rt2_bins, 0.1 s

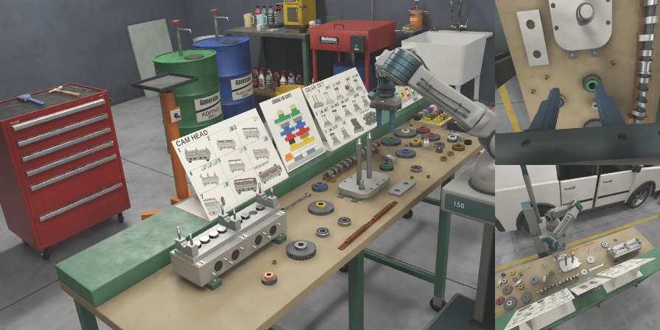R -41 -465 219, 1 1 -100, 2 -100 -1, 42. Base. Camera 1604 522 906, -62 -68 -40, -71 70 -9

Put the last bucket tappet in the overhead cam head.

0 107 132 119 128 128 128 157 128 128 128
